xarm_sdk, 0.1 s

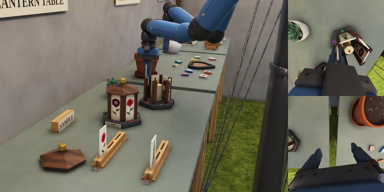R 408 -490 215, 5 -4 -100, 9 -99 5, 94. L 466 -159 149, 0 0 -100, -99 14 0, 7. Base. Camera 279 1402 538, 12 -94 -30, -99 -14 4
right.set_servo_cartesian([408.2, -489.8, 215.4, 177.3, -2.8, 5.4])
right.set_gripper_position(850)
left.set_servo_cartesian([465.6, -159.2, 149.2, 179.8, 0.0, -98.3])
left.set_gripper_position(66)
base.move(0.0, 0.0, 0.0)

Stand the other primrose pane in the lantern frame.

right.set_servo_cartesian([408.2, -489.8, 215.3, 177.3, -2.8, 5.4])
left.set_servo_cartesian([465.8, -159.3, 116.9, 180.0, -0.2, -98.3])
left.set_gripper_position(3)
